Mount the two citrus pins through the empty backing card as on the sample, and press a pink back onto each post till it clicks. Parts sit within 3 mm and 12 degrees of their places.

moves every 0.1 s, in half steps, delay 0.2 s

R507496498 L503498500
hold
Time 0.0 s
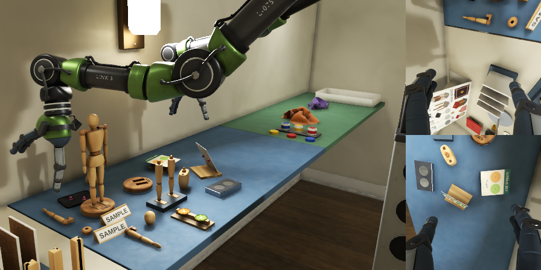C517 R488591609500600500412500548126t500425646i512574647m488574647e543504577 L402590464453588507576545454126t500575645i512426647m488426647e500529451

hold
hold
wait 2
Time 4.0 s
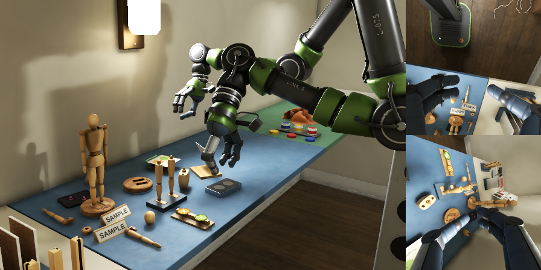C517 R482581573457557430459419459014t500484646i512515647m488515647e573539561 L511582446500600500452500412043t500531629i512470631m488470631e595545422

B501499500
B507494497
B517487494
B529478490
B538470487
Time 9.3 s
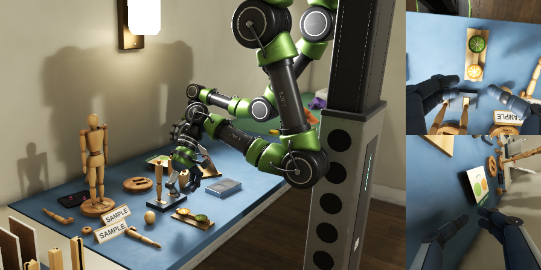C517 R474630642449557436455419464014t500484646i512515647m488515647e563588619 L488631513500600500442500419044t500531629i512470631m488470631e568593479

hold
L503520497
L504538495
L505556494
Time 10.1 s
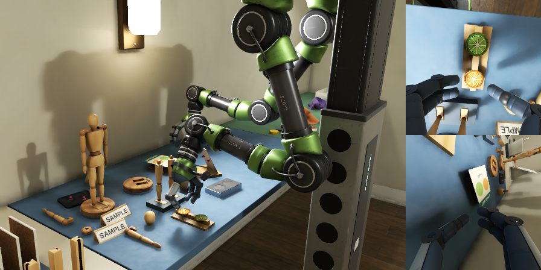C517 R474630642449557436455419464014t500484646i512515647m488515647e563589619 L488641512500600500442500419044t500531629i512470631m488470631e570593478

hold
L501504498
hold
hold
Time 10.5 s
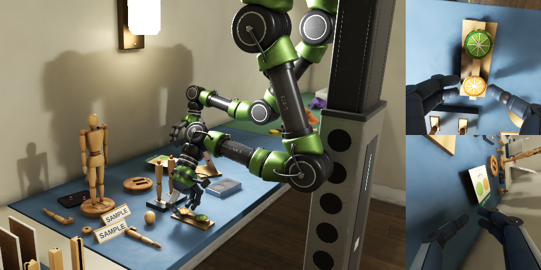C517 R474631642449557436455419464014t500484646i512515647m488515647e563589619 L488645512500600500442500419044t500531629i512470631m488470631e570593478

hold
hold
hold
R500500500 L497500500
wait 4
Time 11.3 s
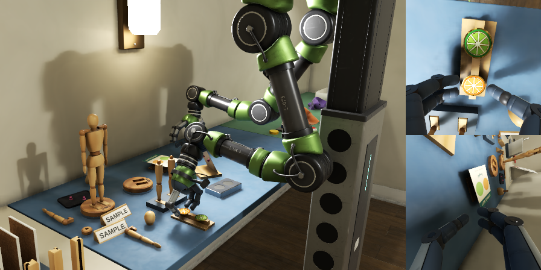C517 R473631642449557435455419464014t500484646i512515647m488515647e563589619 L488645512500600500442500419044t500531629i512470631m488470631e570593478

Lt500496500i500504500m500504500
Lt500495500i500505500m500505500
Lt500495500i500505500m500505500
Lt500495500i500505500m500505500
Lt500495500i500505500m500505500
Lt500500499i500502500m500505500
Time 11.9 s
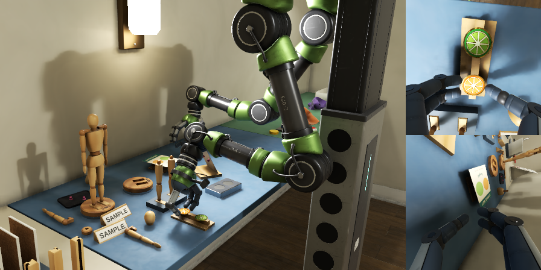C517 R473631642449557436455419464014t500484646i512515647m488515647e563589619 L488645512500600500442500419034t500526629i512475631m488475631e570593478

Lt500501500i500500499m500505500
Lt500498499i500502499m500501499
Lt500495499i500503499m500501499
Lm500500499
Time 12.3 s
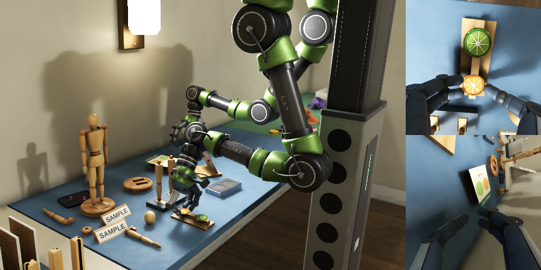C517 R473631642449557436455419464014t500484646i512515647m488515647e563589619 L488645512500600500442500419031t500526629i512476631m488479631e570593478

hold
hold
L503494500i500503499m500502499
L503486500
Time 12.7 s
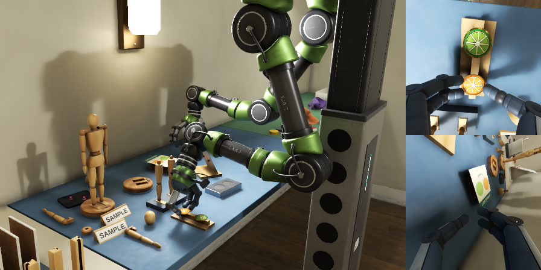C517 R473631642449557436455419464014t500484646i512515647m488515647e563589619 L488645512500600500442500419029t500523629i512477631m488479630e570593478

L503474500
L502466504502502501500t500497499i500503500m500502500
L514462527502512501500
L528464557502526501500t500497499m500502500
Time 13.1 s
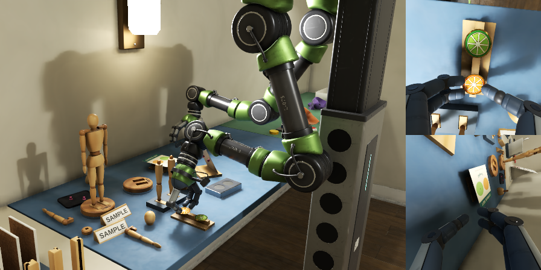C517 R473631642449557436455419464014t500484646i512515647m488515647e563589619 L488642512500600500442500419025t500521629i512479630m488480630e569593478

L549468591503544503500i500503499
L566470615506558502500
L581466628507566504500
L584456633508570506500m500502499
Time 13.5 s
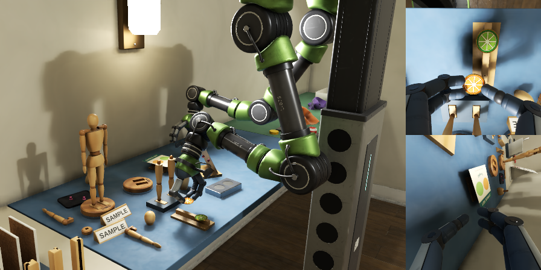C517 R473631642449557436455418464014t500484646i512515647m488515647e563589619 L492637522499600501430500428024t500521629i512479631m488481630e562593470

L573444637509568508500
L549434638509564508500
L505434637506556505500
L459440633501550506500
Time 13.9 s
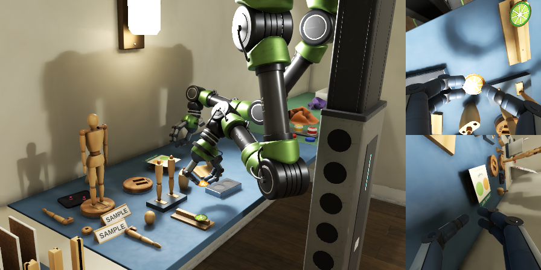C517 R473631642449557436455419464014t500484646i512515647m488515647e563589619 L504629543496600505409498459024t500521629i512479631m488481630e545596469

L416456625496544505500
L387472614492540504500
L370488603490540502500
L362500596487542503500
